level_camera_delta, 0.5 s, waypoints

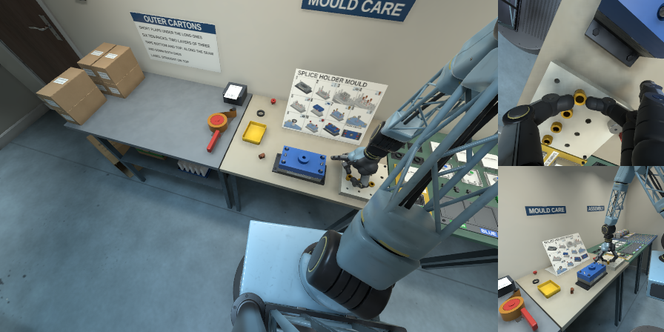R 456 766 409, 0 100 1, -21 -1 98, 17, tips 0 -23 158, 30 109 170, 0 17 159, -30 110 169. Base. Camera 788, 0 86 52, 100 0 0

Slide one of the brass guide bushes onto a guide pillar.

R457424521500495500485t500514492i500495503m500479488r500490505 B500500500
